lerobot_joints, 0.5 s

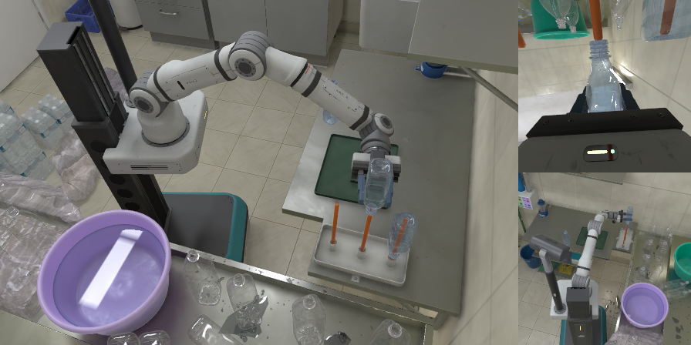R joints 16 55 68 -95 82 123, 687 -414 1074, -11 -99 0, 99 -11 0, 49. Torso joints 478. Camera 526 -988 1892, -10 62 -78, 99 7 -8
{"j1.pos": 16.5, "j2.pos": 55.1, "j3.pos": 68.1, "j4.pos": -95.5, "j5.pos": 81.6, "j6.pos": 123.5, "grip.pos": 45, "t1.pos": 477.6}

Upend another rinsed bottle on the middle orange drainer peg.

{"j1.pos": 16.6, "j2.pos": 61.1, "j3.pos": 67.8, "j4.pos": -96.4, "j5.pos": 82.0, "j6.pos": 129.2, "grip.pos": 41, "t1.pos": 477.6}
